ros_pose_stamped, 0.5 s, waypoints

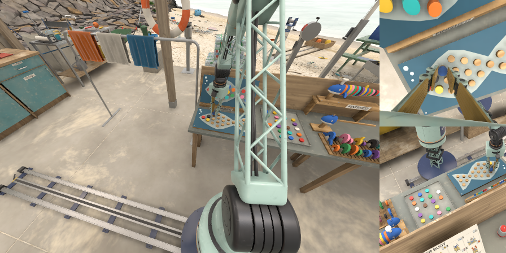R 690 -392 67, 0 0 -100, -95 -32 0, 30. Base. Camera 50 173 772, 60 -32 -73, -46 -89 0
pose: {position: {x: 0.6901, y: -0.3925, z: 0.0666}, orientation: {x: 0.813, y: -0.582, z: 0.000, w: 0.001}}
gripper: {position: 0.0297}
base: {forward: 0.0000, left: 0.0000, turn_left: 0.000}

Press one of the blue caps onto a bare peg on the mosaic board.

pose: {position: {x: 0.6908, y: -0.3933, z: 0.0514}, orientation: {x: 0.814, y: -0.581, z: -0.001, w: 0.002}}
gripper: {position: 0.0000}
base: {forward: 0.0000, left: 0.0000, turn_left: 0.001}
